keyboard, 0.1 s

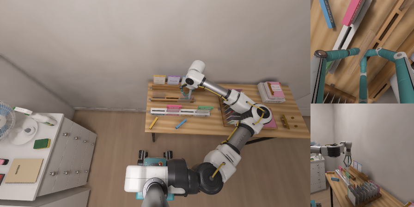R 227 888 476, -1 100 -5, 4 5 100, 7, tips 0 -12 199, 6 6 197, -5 6 197. Base. Camera 1064, 0 91 42, 100 0 0

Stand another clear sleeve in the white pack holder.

> d6 f1 s12 x7
